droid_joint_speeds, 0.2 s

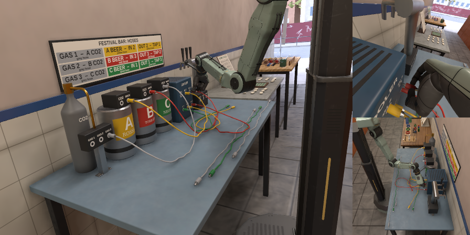R joints 44 20 93 -13 -81 66, 529 -456 959, 42 7 -91, -20 -96 -17, 1, tips 21 41 128, 25 69 130, 8 54 75, -13 52 67. Torso joints 739. Base. Camera 130 1064 1309, 32 -90 -31, -95 -31 -9

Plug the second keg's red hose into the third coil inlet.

[-0.05, 0.06, -0.07, -0.06, -0.05, 0.06, 1.00, 0.000, 0.000, 0.000, 0.000, 0.000, 0.000, 0.000, 0.000, 0.000, 0.000, 0.000, 0.000, 0.000, 0.000, 0.000, 0.00]
